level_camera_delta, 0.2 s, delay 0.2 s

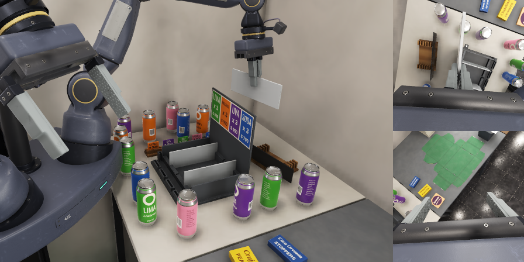R -121 174 355, 57 79 -24, -38 0 -92, 110. L 182 285 898, 13 98 -16, -79 1 -62, 4. Base. Camera 1467, 2 45 89, 100 -4 0

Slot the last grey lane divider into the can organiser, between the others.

R500500500500500500500 L416498481500460501496 B500500500
